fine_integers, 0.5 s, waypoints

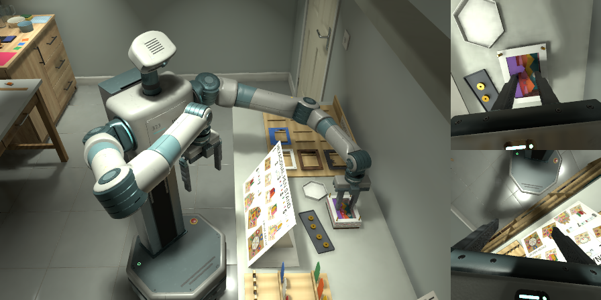R 359 -45 336, 0 0 -100, 0 100 0, 128. L 694 409 57, 0 0 -100, 70 72 0, 43. Base. Camera 1036 -586 1227, -54 52 -67, 71 71 -3
35914,-4456,33646,1,-31394,33,12800,69442,40859,5732,-11814,-29058,-1,4323,0,0,0

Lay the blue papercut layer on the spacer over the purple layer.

35922,-4471,33647,0,-31393,10,12800,63751,43341,10248,-11810,-29061,16,11310,0,1,-2
